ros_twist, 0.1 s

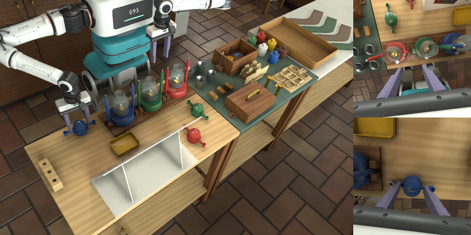R 281 -385 36, 0 0 -100, -10 -100 0, 70. L 280 50 227, 0 0 -100, 0 -100 0, 62. Base. Camera 1107 -633 1059, -45 47 -76, 63 77 10

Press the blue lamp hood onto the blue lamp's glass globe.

right_twist: {linear: {x: 0.000, y: 0.000, z: 0.000}, angular: {x: 0.00, y: 0.00, z: 0.00}}
right_gripper: {position: 0.070}
left_twist: {linear: {x: 0.000, y: 0.000, z: 0.000}, angular: {x: 0.00, y: 0.00, z: 0.00}}
left_gripper: {position: 0.062}
cmd_vel: {linear: {x: 0.000, y: 0.000}, angular: {z: 0.00}}
